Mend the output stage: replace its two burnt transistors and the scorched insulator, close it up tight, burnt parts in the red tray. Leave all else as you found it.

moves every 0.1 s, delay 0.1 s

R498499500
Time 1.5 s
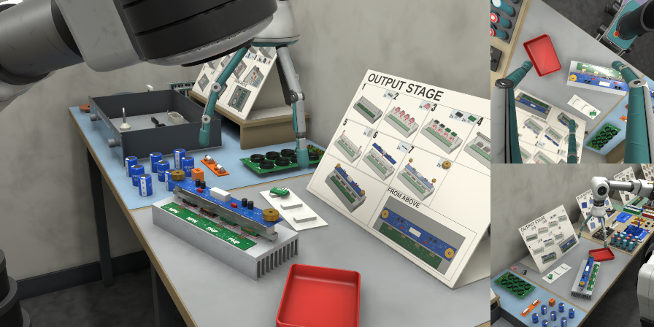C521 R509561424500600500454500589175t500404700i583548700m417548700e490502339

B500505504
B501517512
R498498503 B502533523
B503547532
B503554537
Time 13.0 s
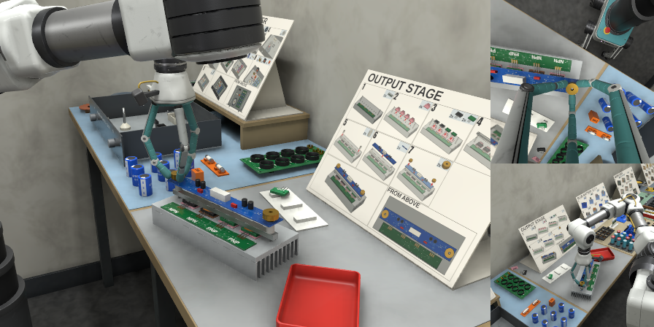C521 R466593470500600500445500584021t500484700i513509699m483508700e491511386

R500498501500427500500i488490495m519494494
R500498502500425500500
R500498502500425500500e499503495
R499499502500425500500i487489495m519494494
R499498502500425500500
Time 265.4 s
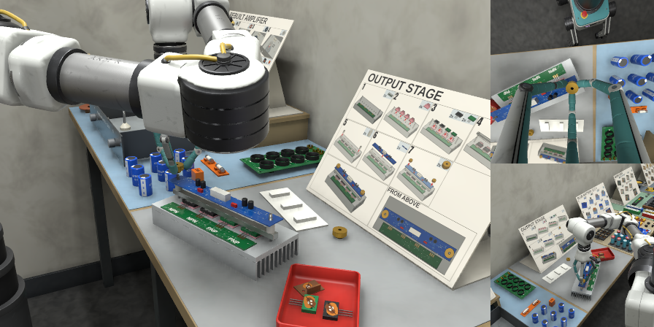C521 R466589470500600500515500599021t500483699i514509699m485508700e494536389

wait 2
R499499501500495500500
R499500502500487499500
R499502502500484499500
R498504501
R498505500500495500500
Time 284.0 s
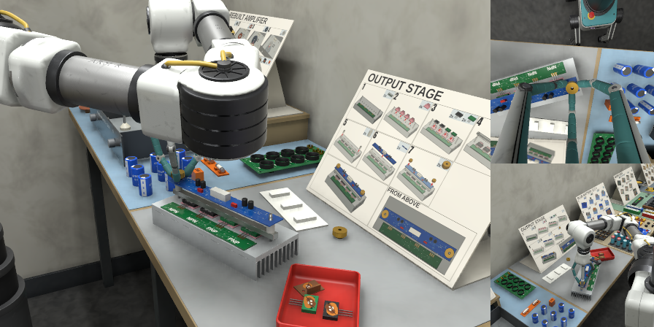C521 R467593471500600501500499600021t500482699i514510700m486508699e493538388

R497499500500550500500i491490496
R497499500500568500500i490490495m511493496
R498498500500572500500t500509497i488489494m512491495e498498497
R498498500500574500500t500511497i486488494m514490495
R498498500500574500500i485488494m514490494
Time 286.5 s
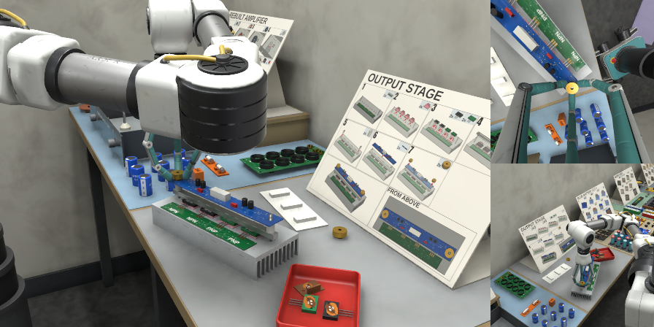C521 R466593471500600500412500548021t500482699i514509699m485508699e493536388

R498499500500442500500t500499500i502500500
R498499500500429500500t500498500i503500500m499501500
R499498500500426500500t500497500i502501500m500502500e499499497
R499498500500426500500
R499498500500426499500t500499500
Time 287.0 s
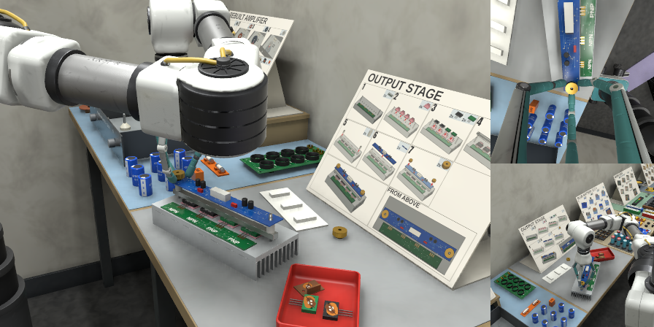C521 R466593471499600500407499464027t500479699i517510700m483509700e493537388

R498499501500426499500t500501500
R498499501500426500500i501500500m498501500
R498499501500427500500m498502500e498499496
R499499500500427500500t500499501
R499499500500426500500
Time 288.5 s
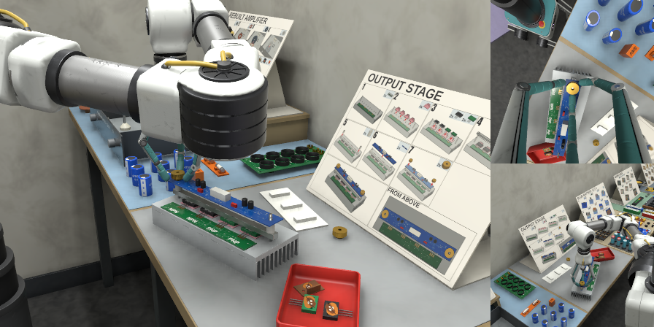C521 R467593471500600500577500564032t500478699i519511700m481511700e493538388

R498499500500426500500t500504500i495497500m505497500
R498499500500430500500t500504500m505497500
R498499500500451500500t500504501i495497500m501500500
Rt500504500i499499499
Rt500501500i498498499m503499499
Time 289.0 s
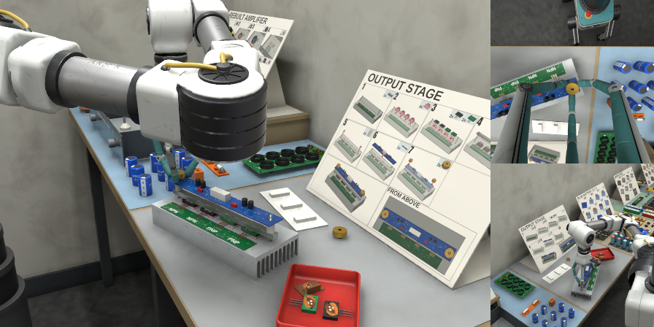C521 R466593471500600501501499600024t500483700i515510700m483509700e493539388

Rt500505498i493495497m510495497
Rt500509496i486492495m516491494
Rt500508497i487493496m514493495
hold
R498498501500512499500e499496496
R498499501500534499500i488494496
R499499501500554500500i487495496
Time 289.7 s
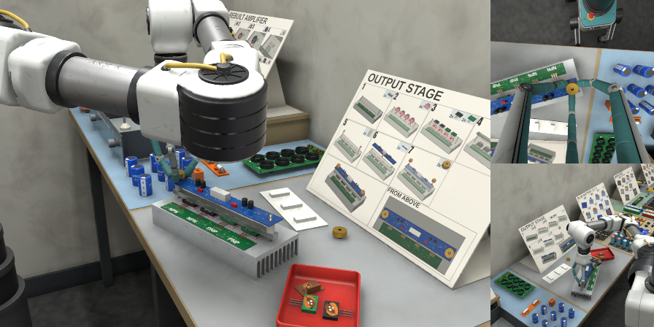C521 R466593471500600500507500600021t500484699i515508700m484508700e493538388

R499499500500565500500
R499498500500568500500
R499498500500569500500e498497496
R499499500500569500500t500508497i485495495m513492495
R499499500500569500500t500509497i484495495m514491495
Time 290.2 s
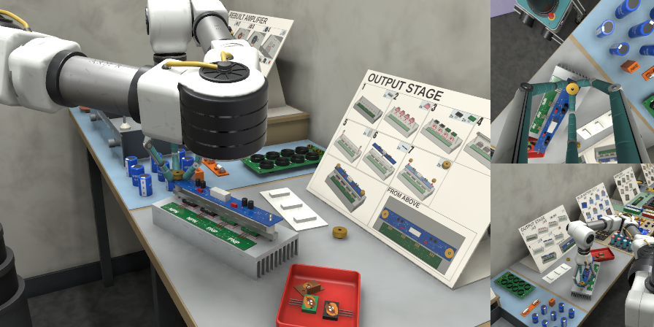C521 R466593471500600500587500550021t500484699i515508700m485509700e493538389

R499499500500569500500t500510497i482494494m515491494
R499498500500569500500t500511497i481494494m517490494
R498498500500569500500e498497495
R498499500500568500500
R498499500500568500500
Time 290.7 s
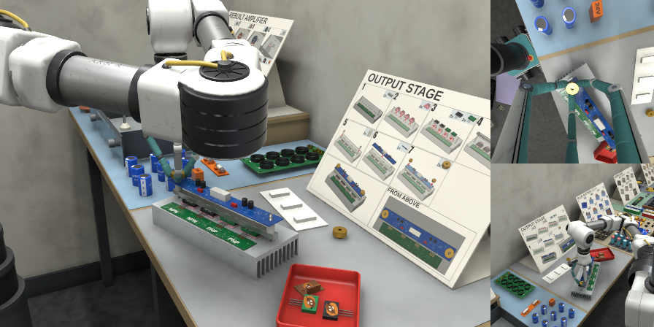C521 R466593471500600500587500450021t500484699i515509700m485508700e493537389

R498499499500569500500
R498499499500569500500
R498498499500569500500e498498495
R498499500500568500500
R498499500500568500500
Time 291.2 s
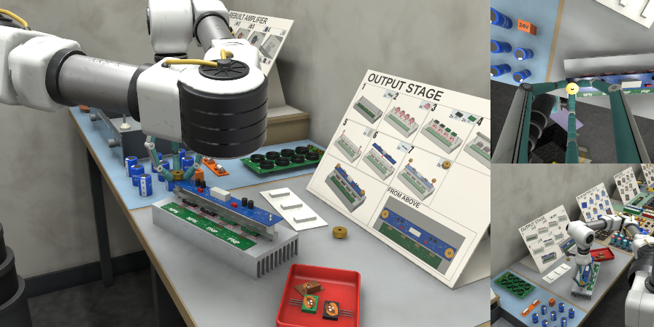C521 R467593471500600500511500401021t500483699i515509700m485508700e493538388

R498499500500556500500
R498498500500534500500t500508498i486496496m512494496
Rt500509497i485495495
R498499500500504500500t500510497i484494495m514493495
Rt500509498i488494496m512494496
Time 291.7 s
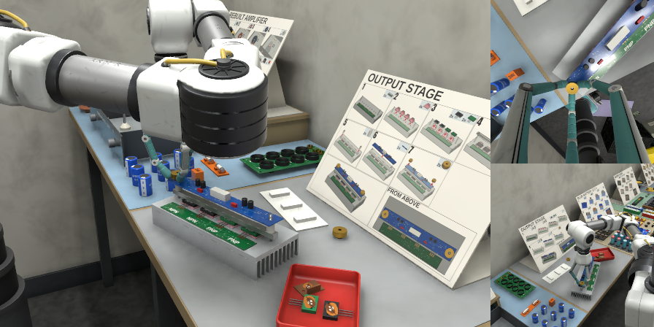C521 R467593471500600500444500417021t500483699i513511700m485508700e493537388

hold
Rt500509497i488493496
Rt500504498i494497498m506497498
Rt500500499i499500500m500500501
Rt500499500i501501500m499501500
Rt500499500i501501500m499501500
Rt500498500i502501500m498501499
Rt500498500i502501500m498501500
Rt500495500i505502500m495503500
hold
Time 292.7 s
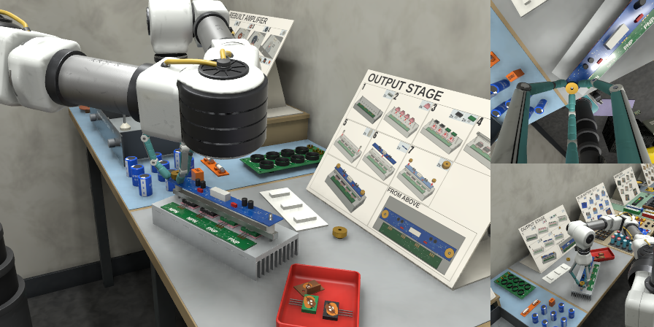C521 R466593471500600500443500418027t500479699i516512700m483509700e493538388

Ri504500500
hold
R498494500
R498487500
R508481498500496500500t500499500
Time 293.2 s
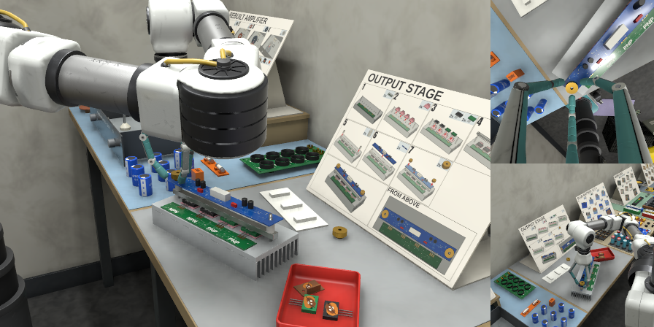C521 R466592471500600500443500418036t500475699i521512700m478512700e493537388

R524480495500490500500
R541485489499482500500
R553492486500476500500
R559499484500471500500e485494472
R561503484500468499500
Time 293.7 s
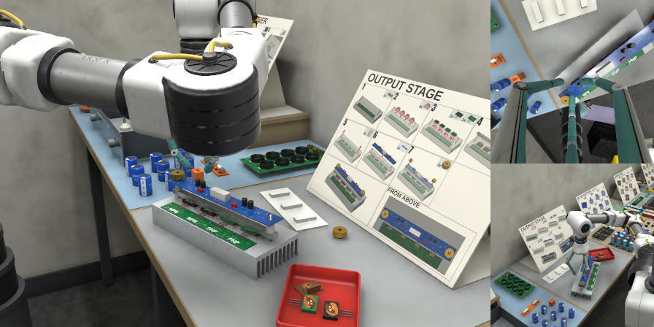C521 R484587466499600500467500406037t500474699i521512700m478512700e490534380

R561506484500465499500
R560509484500463499500
R560512484500462499500
R559515484500462499500
R558517484500463499500
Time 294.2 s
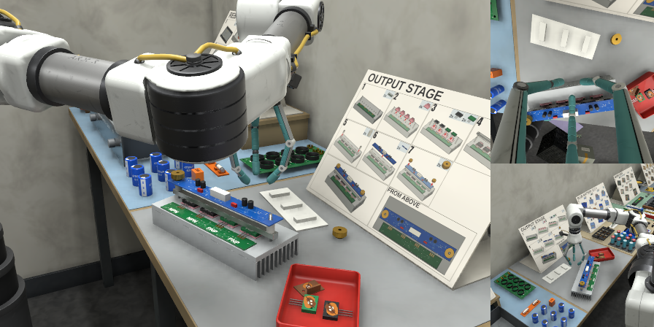C521 R511592460499600500521500402037t500474699i521512700m478512700e487534376

R557521485500464499500
R556524485500466499500
R555527486500468498500
R549528487500472498500
R542526489501478498500
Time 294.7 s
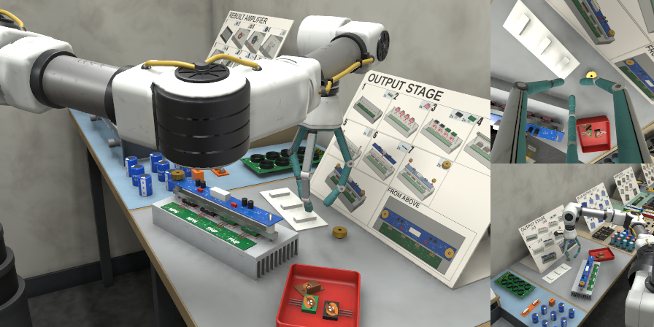C521 R534602454499600499563500422037t500474699i521512700m479512700e488537378

R529519492500485499500
R515510496500492499500
hold
R500499500
hold
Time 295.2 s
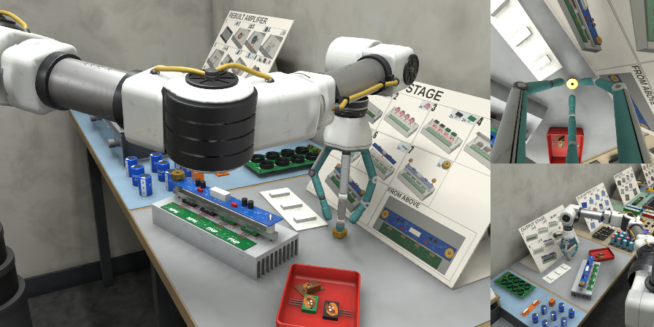C521 R544608451500600500575500434037t500474699i521512700m478512700e489539381

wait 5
R499498501
hold
hold
R499503500
R498508500
R498512500
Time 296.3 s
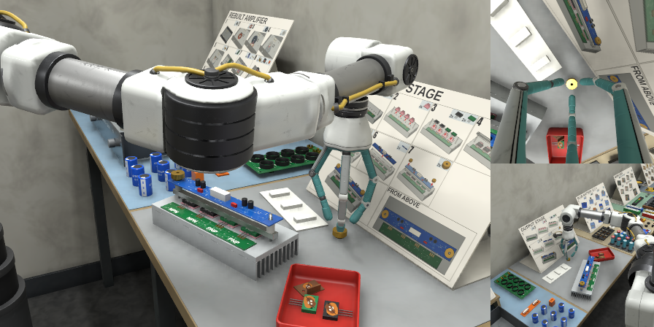C521 R545609451500600500575500434037t500474699i521512700m478512700e489539381

R498511500
R499509500
R499506500
R499503500
hold
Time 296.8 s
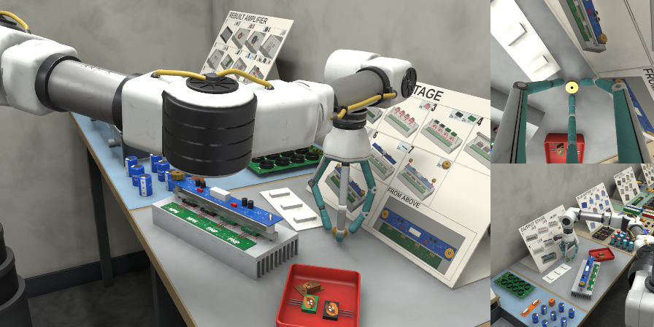C521 R545614451500600500575500434037t500474699i521512700m478512700e489540381

hold
Rt500504500i495497499m505497499
hold
Rt500504501i495497500m505498500
Rt500504500i496498500m504498500
Rt500505500i496498500m504498500
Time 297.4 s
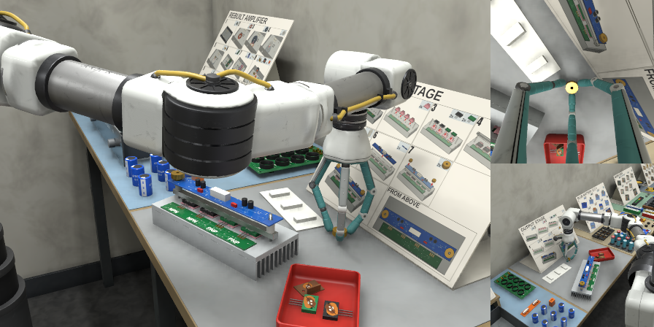C521 R545614451500600500575500434026t500479700i516509699m484509699e489540381

Rt500506500i495497500m504498500
Rt500503499i497498499m503498499
Rt500506498i492495497m508495497
Rt500510496i486492494m514492494
Rt500511496i486491494
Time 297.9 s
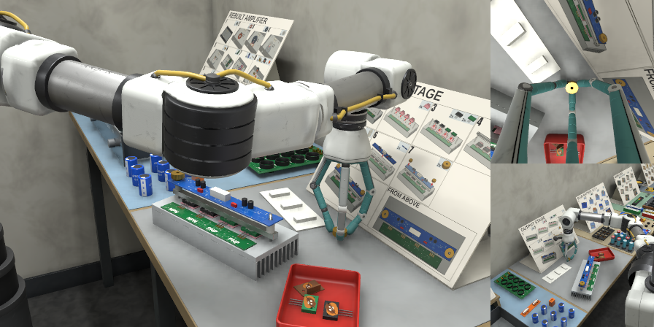C521 R545614451500600500575500434021t500481699i514509699m486508699e489540381

hold
Ri487492495m513492495
R498496501m513491495
R498492501
R499486501
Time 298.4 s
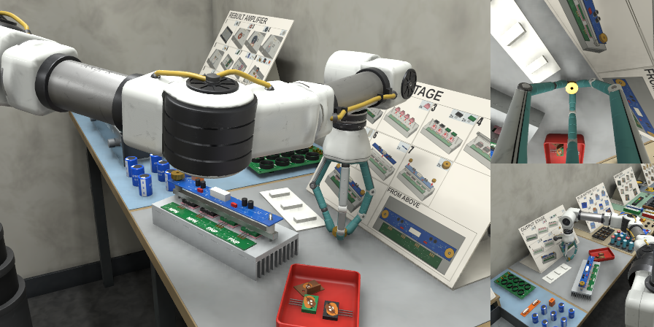C521 R544613451500600500575500434021t500482699i514508699m486509699e489540381

R499483500
R499484500
hold
hold
hold
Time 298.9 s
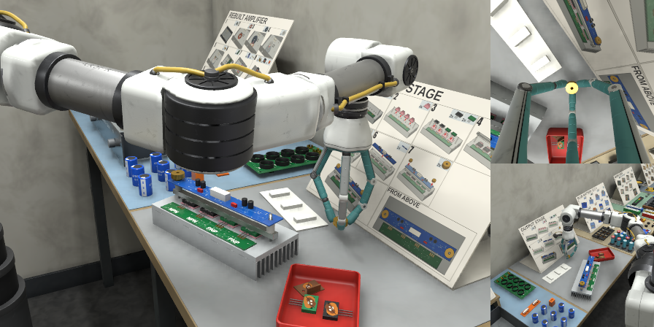C521 R545609451500600500575500434021t500482699i514508699m486509699e489539381

hold
R492485496501492500500
R485472491501483500500
R475458485501470500500
R466454480500460500500i486493495m513490495
R459456475500452500500
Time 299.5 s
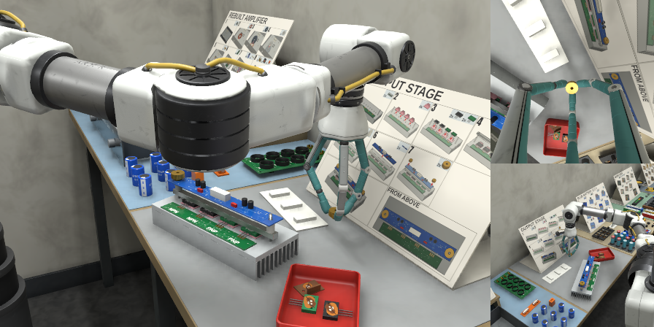C521 R539599448500600501589500454021t500482699i514508699m486509699e486535374

R453462470500448501500
R448475467499448501500
R446487466499451501500
R451498470499460501500i488490495m514493495
R460503475500471501500
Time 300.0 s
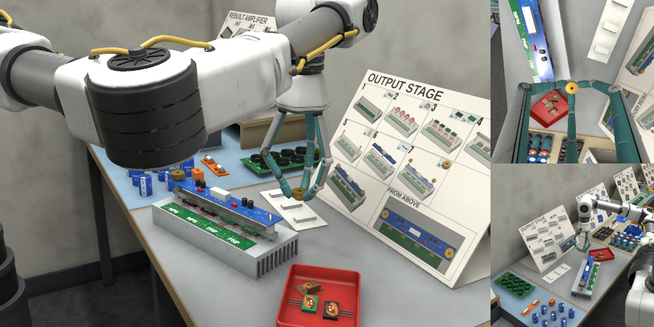C521 R519587434501600500596499527021t500482699i513510699m485507699e472528357

R475504486500484501500
R488502493t500508498i490492496m512494496
R496500499500498501500t500506499i492493497m510496497
hold
R499498500500500501500t500507498
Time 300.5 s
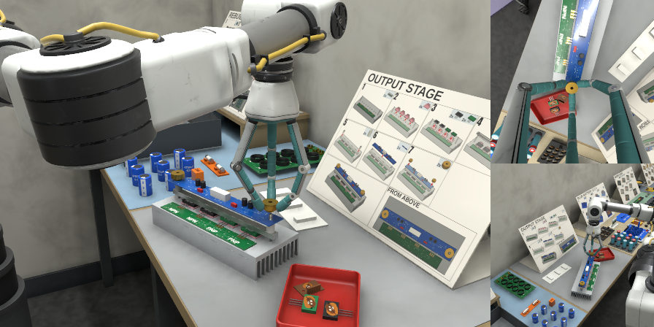C521 R511589429500600500589500546021t500481699i514508699m486508699e466526352

hold
hold
Rt500508498i490495496m509493496
Ri489495496
R498499501m510493496
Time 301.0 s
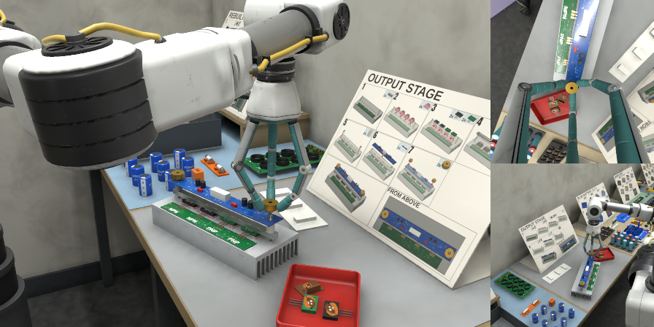C521 R511589429499600500589501546021t500481699i514508699m486508699e466526352

hold
Ri490493496
hold
R499498500500498499500t500509497i489493496m512493496
R499499500500486499500
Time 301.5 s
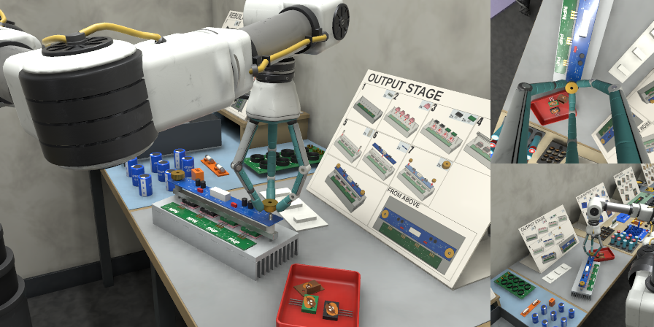C521 R511589429499600500589501546021t500481699i514508699m486508699e466526352

R499500500500474499500t500510497
R499503500500476499500i488493495m512492495
R499504500500486499500
R499505500i487492495m513491495
R499505500t500510497
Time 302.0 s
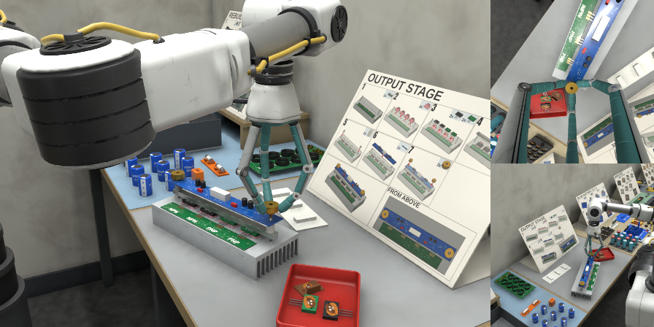C521 R511590429500600500574500567021t500481699i514508699m486508699e466526352

R499505500
R498505500
R498503500
hold
R499498500
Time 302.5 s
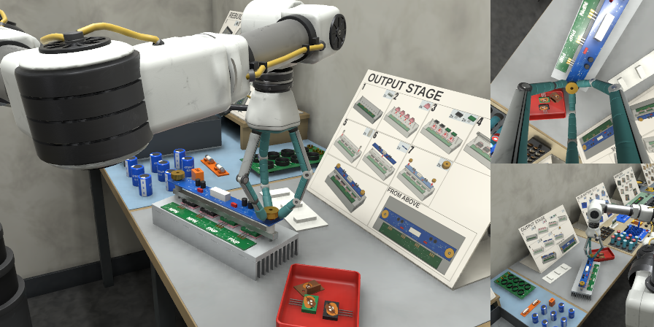C521 R511592429501600500574499567021t500482699i514508699m486508699e466526352

hold
hold
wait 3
R499499500500525500500t500511497i486492495m514490494
R499499500500550500500i485491494
R499499499500568500500i484492494m514489494
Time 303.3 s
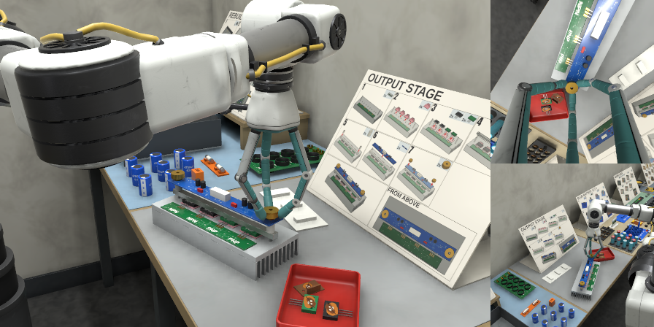C521 R511592429500600500583499555021t500482699i514508699m487509699e466526352

R499499499500572500500
R499499499500574500500
R499499500500574500500
R498499500500574500500
R498499500500574500500
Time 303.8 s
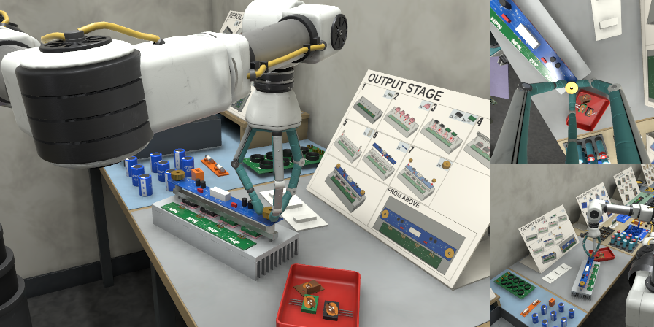C521 R511592428500600500581500442021t500481699i514507699m486508699e466526352

R498499500500574500500
R498499500500574500500i484494494
R498499500500574500500
R498499500499574499500
R498499500499574500500
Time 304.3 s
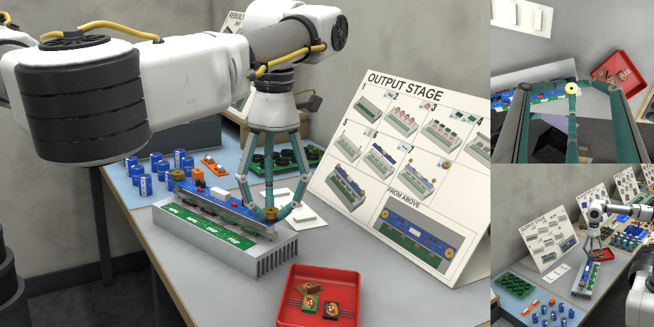C521 R511592428499600500483500401021t500481699i513508699m486508699e466526352

R498499500500574500500
R499499500500574500500
R499498500500574499500
R499499501499574500500
R499499501500574500500i486492495m515489494
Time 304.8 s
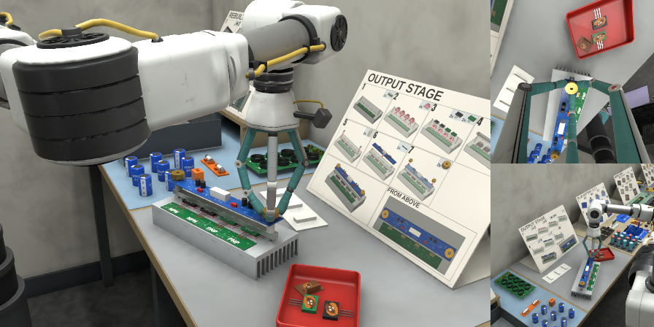C521 R510592428500600500404500473021t500482699i513509699m485508699e465525352

R499499501500574500500
R499498500500574500500
R499499500500574500500
R499499500500574500500
R499499500500574500500
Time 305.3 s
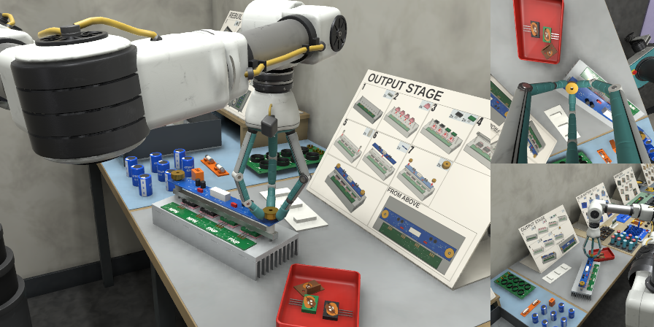C521 R510592429500600501426499567021t500482699i513509699m486509699e465525352

R499499500500574500500
R499499500500574500500
R499499500500570500500
R499499500500549500500
R499499500500525500500
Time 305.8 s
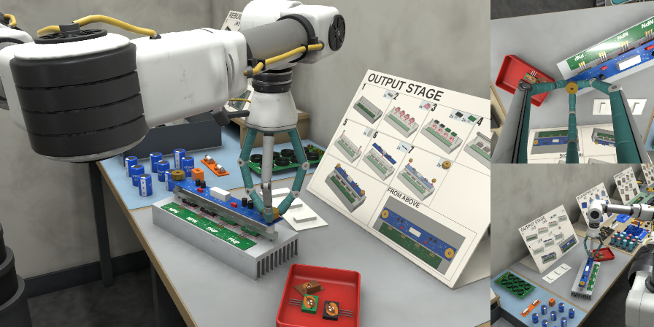C521 R511592429501600501531499595021t500482699i514508699m486509699e465525351

Re501505501
hold
hold
hold
hold
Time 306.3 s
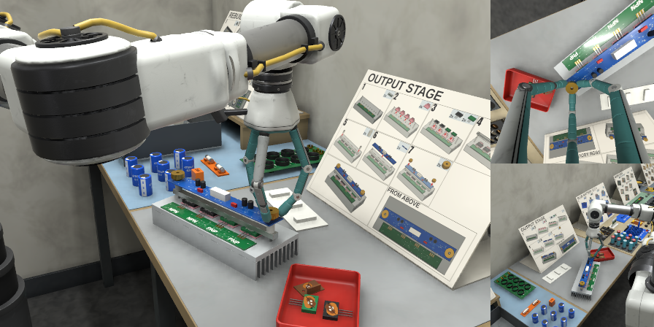C521 R511592429501600501537499593021t500482699i514508699m486509699e465525352

R499499500499475500500t500508498i488494496m511491495
R499499500499450500500t500503499i496498499m504497499
R499499500499432500500t500499500i501500500m500501500
R499499499500428500500i502498500m500503500
R498499499500427500500t500498500i502498500m499503500
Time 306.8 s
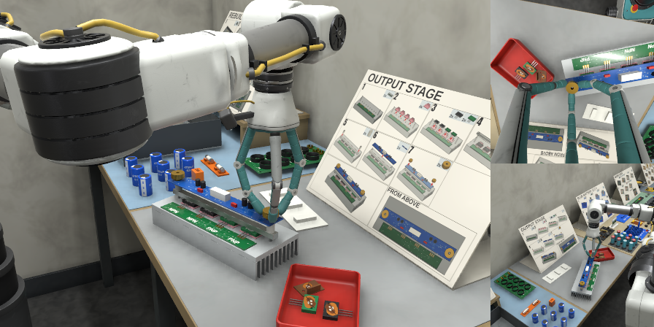C521 R511593429500600500470500595024t500481699i515512699m484509699e466525352

R499498499500426500500t500497500i502499500m499502500
R498498500500426500500t500499500
R499498501500426500500i501500499
R498499501500426500500
R499498501500426499500i501500500
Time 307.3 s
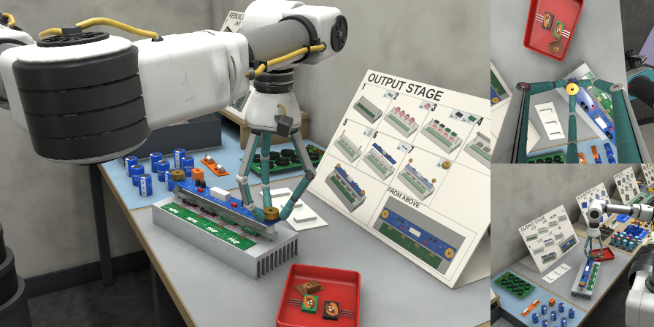C521 R511593428500600500401500514027t500480699i517510699m483511699e466525352

R499498501500426499500t500499500i502501500m499500500
R499498500500426500500
R498499500500426500500i501500500
R498499500500426500500m499500500
R498499501500426500500
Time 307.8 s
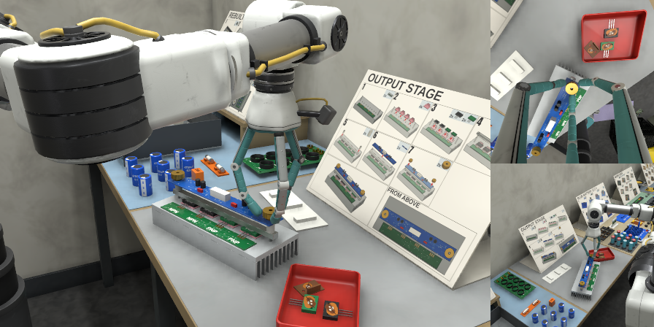C521 R511593428500600500444500417030t500479699i519511699m482511699e466525352

R499498501500426500500
R499499501500426500500t500499500
R499499500500426500500
R498498500500426500500
R499498500500426500500
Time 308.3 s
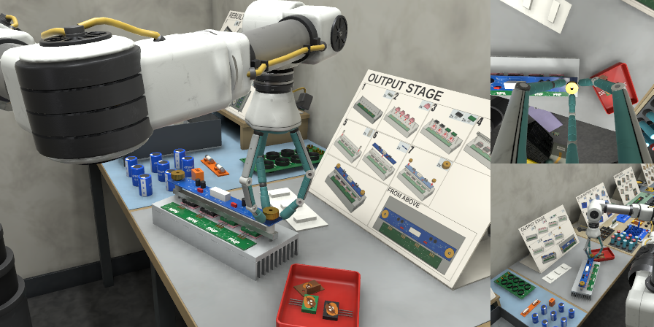C521 R511593428500600500551500414031t500478699i519511699m481511699e466525352

R499498501500427500500e499502499
R499499500500427500500
R498499501500426500500
R499498500500426500500t500502500i499499500m502499500
R498498501500426500500t500504500i497498500m504498500
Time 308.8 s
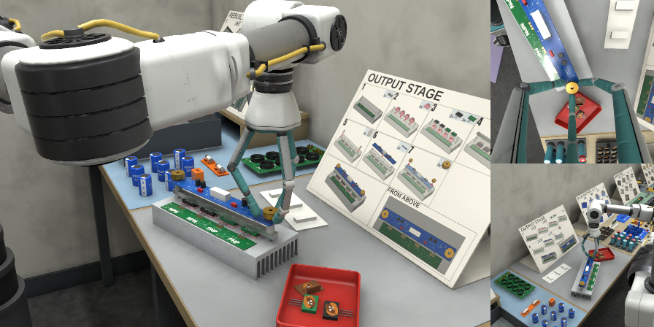C521 R511593428500600500600500508030t500478699i519510699m481511699e466525352

R499499501500430500500m504498500
R499499501500451501500t500504500i497499500m504498500
R498499500500475501500t500504500i501501500m504498500
R498499500500492500500t500502499i497498499m504498498
Rt500506498i491494497m511495496
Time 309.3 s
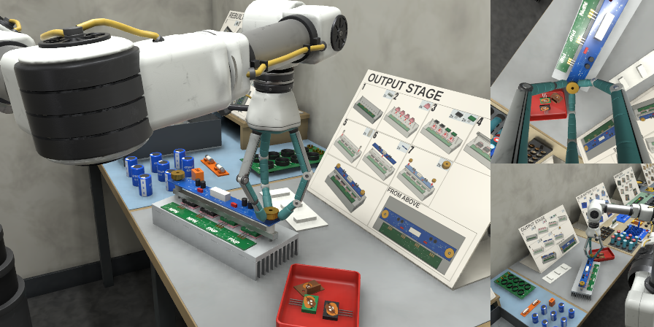C521 R511593428500600500574500567024t500482699i517510699m484508700e466525352

Rt500507497i489493496m512494495
R499498501500504500500i491494497
R499498500500525500500i491495497
R499498500500549500500m512495496
R498498500500566500500i489496497
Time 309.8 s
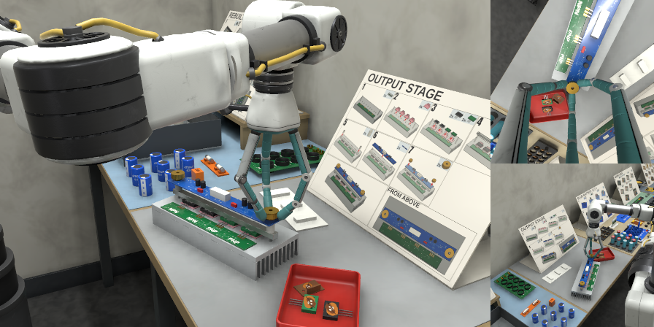C521 R511593428500600500588500547021t500483698i517508699m486508699e466525352

R498498501500572500500t500507498m511493496
R499498501500573500500t500508498i486496496m512492496
R499498501500574500500t500509497i484495495m514491495
R499498501500574500500t500510497
R499498500500574500500m515492494
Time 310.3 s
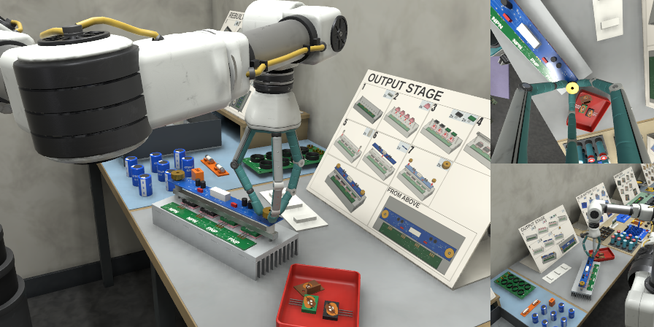C521 R511593428499600500582501442021t500483698i516508699m486508699e466525352

R499498500500574500500
R499498500500574499500
R499498500499574499500
R499498500499574500500
R500498500500574500500
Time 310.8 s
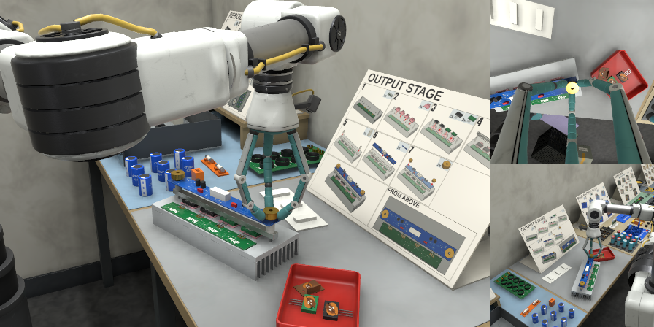C521 R510593429500600500483500401021t500483698i515508699m485507699e466524352

R500498500500574500500
R499498499500574500500
R499498499500574500500
R499498499500574500500i485496495m516492494e499502498
R499498499499574500500
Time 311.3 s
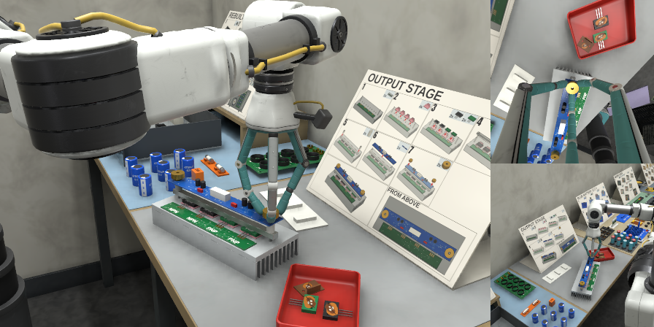C521 R511593429500600501404500472021t500483698i515509699m485507699e465524352

R499498499499574500500
R498498500499574500500
R498498500500574500500
R498498500500574500500
R498498500500574500500
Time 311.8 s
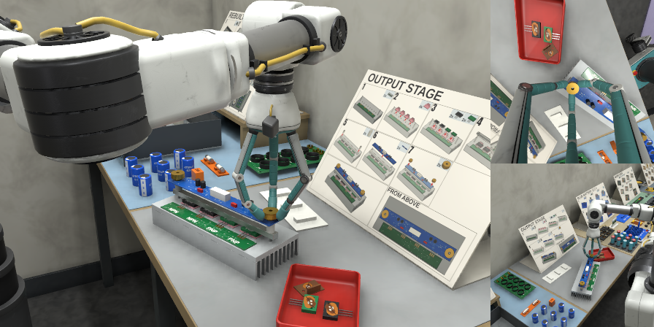C521 R511593428500600500433500574021t500484698i515510699m485508699e465525352

R498498500500566500500t500506498i489495496m513494495
R498498500500524500500t500502500i496498499m504498499
R498498500500476500500t500499500i500501500m499500500
R498498501500442500500t500499500i501501500m499500500
R499498501500430500500t500498500i502500500m499501500
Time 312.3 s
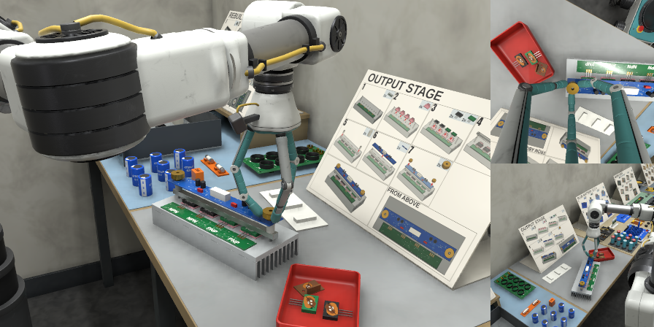C521 R511593428500600500448500586025t500482699i515511699m482508700e465524352

R499499501500427500500i502500500
R499499500500426500500
R498499500500426499500
R498498500500426499500m499501500
R498498501500426499500t500499500
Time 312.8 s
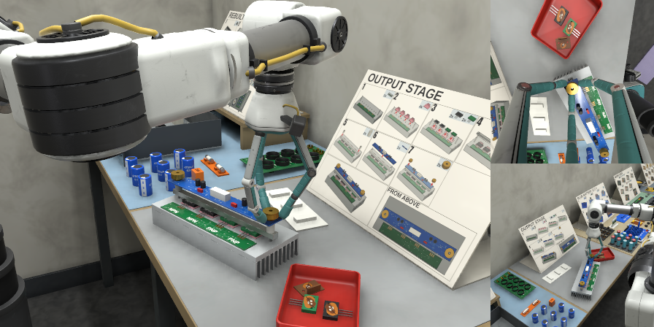C521 R511593428500600500400500503027t500481699i517511699m482509700e465524352

R499498501500426500500
R499499501500426500500
R499499500500426500500t500499500i501500500m500501500
R499499500500427500500
R499498500500427500500t500498501
